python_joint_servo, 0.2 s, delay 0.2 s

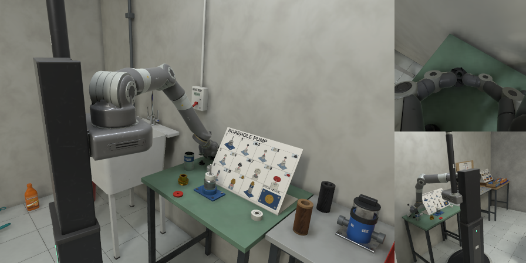R joints -43 83 -25 76 -19 -32 139, 754 363 19, 60 39 -70, 61 -79 9, 9, tips 0 -18 158, 30 125 157, 0 14 160, -30 121 160. Torso joints 937. Base. Camera -174 -838 659, 53 79 -30, 84 -55 4
arm.servo_j([-0.756, 1.455, -0.443, 1.327, -0.336, -0.564, 2.429])
arm.gripper.move(0.009)
arm.move_thumb(0.000, -0.018, 0.158)
arm.move_index(0.030, 0.125, 0.157)
arm.move_middle(0.000, 0.014, 0.160)
arm.move_ring(-0.030, 0.121, 0.160)
torso.move(0.937)
base.move(0.000, 0.000, 0.000)

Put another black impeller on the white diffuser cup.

arm.servo_j([-0.761, 1.437, -0.442, 1.344, -0.332, -0.558, 2.425])
arm.gripper.move(0.000)
arm.move_thumb(0.000, -0.016, 0.156)
arm.move_index(0.030, 0.118, 0.163)
arm.move_middle(0.000, 0.008, 0.157)
arm.move_ring(-0.030, 0.114, 0.165)
